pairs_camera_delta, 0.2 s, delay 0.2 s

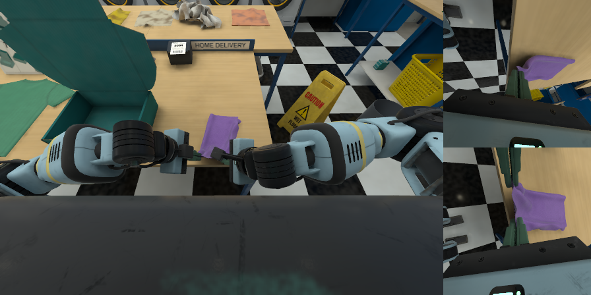R 10 36 467, -42 2 91, 0 -100 2, 2. L -79 29 470, 43 18 88, 4 -98 18, 2. Base. Head 0 60. Camera 486, 0 -50 -87

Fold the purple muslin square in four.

R: position x=+5 y=-36 z=-15 rotation rx=-5.4 ry=+0.4 rz=+0.8 grip=-2 | L: position x=+3 y=-36 z=-13 rotation rx=-4.5 ry=-0.1 rz=+0.7 grip=-2 | base forward=+0 left=+0 turn_left=+0.0
